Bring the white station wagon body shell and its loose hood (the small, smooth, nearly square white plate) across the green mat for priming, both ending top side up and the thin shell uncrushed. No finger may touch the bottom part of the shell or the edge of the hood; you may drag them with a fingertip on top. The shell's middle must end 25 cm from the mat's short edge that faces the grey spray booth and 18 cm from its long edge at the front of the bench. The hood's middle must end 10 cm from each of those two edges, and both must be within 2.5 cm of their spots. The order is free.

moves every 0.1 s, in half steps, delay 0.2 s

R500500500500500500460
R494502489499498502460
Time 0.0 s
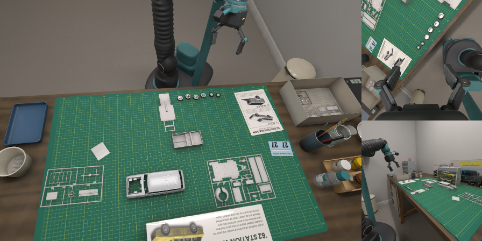C562 R555619386502594465426524562096e493611465

R489504469498496504460
R480510444496494505500
R470512421494492509460
R464514408494488510460
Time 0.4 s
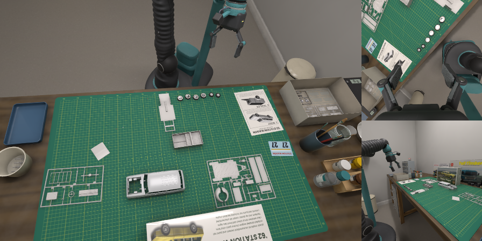C562 R552621378500593464423523559065e496610465

R463516401492488510460
R460514402492488510465
R463514401491488511500
R463516401491488511500
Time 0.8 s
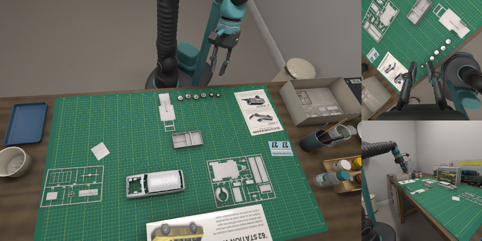C562 R544624357497591460416520551000e503609459

R463516401492488510500
R463516401492488510500
R464516399491488511500
R463514401491488511500
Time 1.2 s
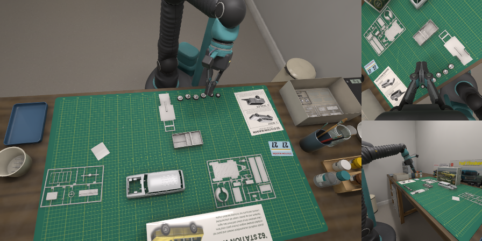C562 R538627338495589455412517544000e508609448

R463516401491486511500
R463516401491486511500
R464518399492488510500
R464518399492488510500
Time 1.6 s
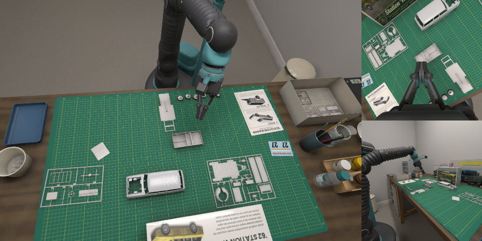C562 R529631314492586450406511533000e511611434

R465518399491488511500
R465518399491488511500
R465522399492488510500
R467526402492488510500
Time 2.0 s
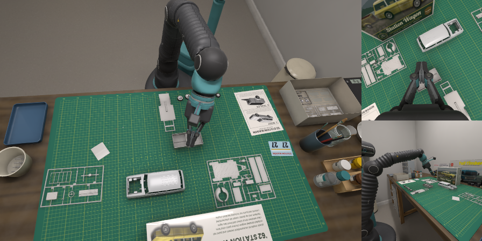C562 R522634295491583445403506525000e512616418

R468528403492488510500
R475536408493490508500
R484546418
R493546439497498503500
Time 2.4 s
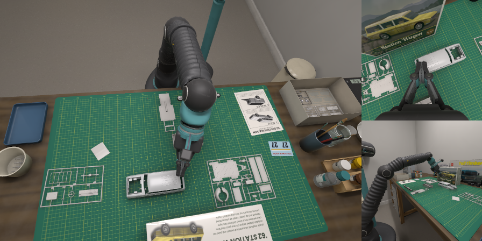C562 R516641274490580441401501517000e512624401

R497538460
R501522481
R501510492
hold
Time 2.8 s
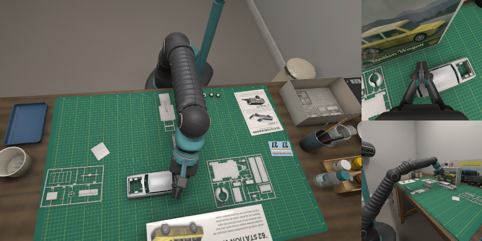C562 R515649265490579440401500516000e512629393

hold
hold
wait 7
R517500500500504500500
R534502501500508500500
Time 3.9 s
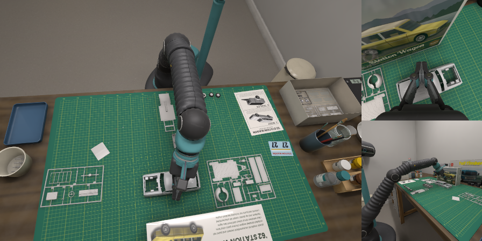C562 R515649265490579439401500516000e512629392

R549502501500512500500
R551500501500512500500
R545502501500510500500
R530504499
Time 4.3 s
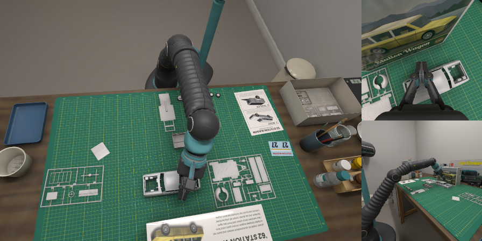C562 R523649265486579440403500522000e517630391

R515512500
R504522502
R499524502
R499520502
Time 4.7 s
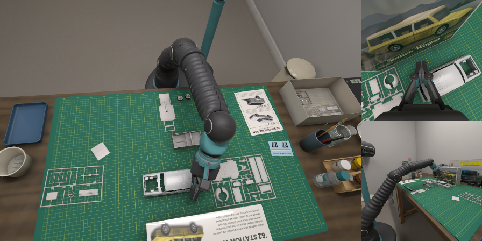C562 R528652265484579441403500526000e519631391

hold
R500504500
hold
hold
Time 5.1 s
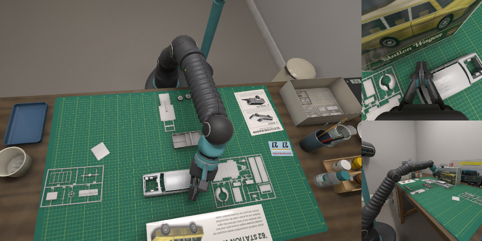C562 R528655265484579441403500525000e519630392

R500500506
R498498514
R498496521
R496494526
R495496533
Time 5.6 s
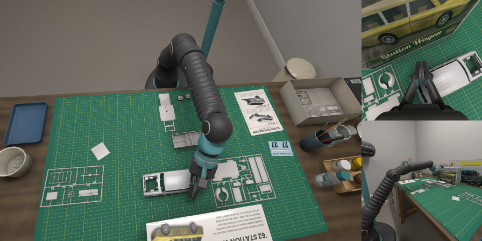C562 R528655267484579441403500525000e518628395

R494496536
R492496536
R491492533
R492478520
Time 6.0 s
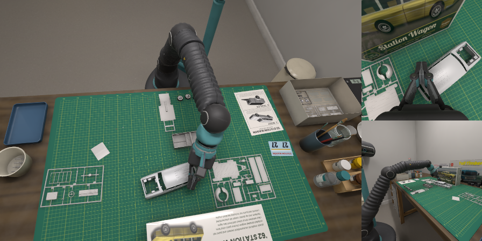C562 R527654275484579440403500525000e517623403

R496464505501502498540
R496472498503508499540
R491490501502516501540
R484500502500524500540
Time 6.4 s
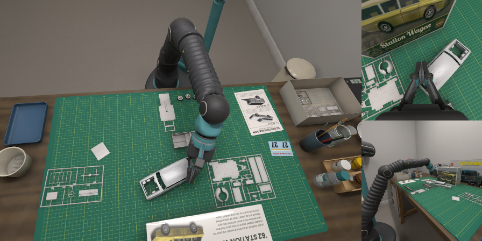C562 R525649277482579442404500529000e516622404

R480500502500532500540
R477502504500536500540
R477502504500538500540
R474500505500538500540
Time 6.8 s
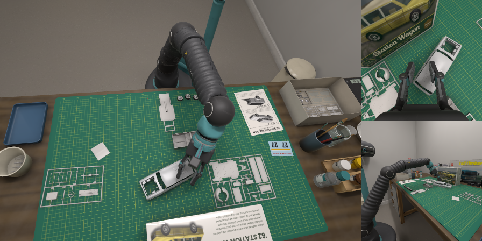C562 R521649278469579447414500551060e518624400

R477502504500536500529
R476498505500536500500
R477500504502538501500
R475502503502538501500
